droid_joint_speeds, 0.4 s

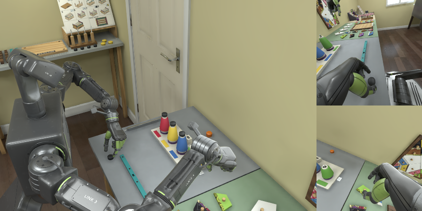R joints 83 52 -68 86 82 -65 31, 594 -236 194, -4 30 -95, 99 13 1, 23, tips 15 20 124, 15 73 125, 7 43 74, -10 40 66, -22 39 59. L joints 73 74 -98 133 103 -40 -7, 253 139 36, -41 -23 -88, -51 86 1, 25, tips 15 -19 125, 15 -74 125, 6 -44 74, -10 -40 66, -22 -39 59. Torso joints 357. Base. Camera 196 -945 978, 22 81 -55, 96 -28 -3

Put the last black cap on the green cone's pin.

[0.00, 0.00, 0.00, 0.00, 0.00, 0.00, 0.00, 0.75, 0.000, 0.000, 0.000, 0.000, 0.000, 0.000, 0.000, 0.000, 0.000, 0.000, 0.000, 0.000, 0.000, 0.000, 0.000, -0.06, -0.01, -0.02, -0.03, -0.03, 0.04, -0.04, 0.74, 0.000, 0.000, 0.000, 0.000, 0.000, 0.000, 0.000, 0.000, 0.000, 0.000, 0.000, 0.000, 0.000, 0.000, 0.000, 0.000, 0.000, 0.000, 0.000]
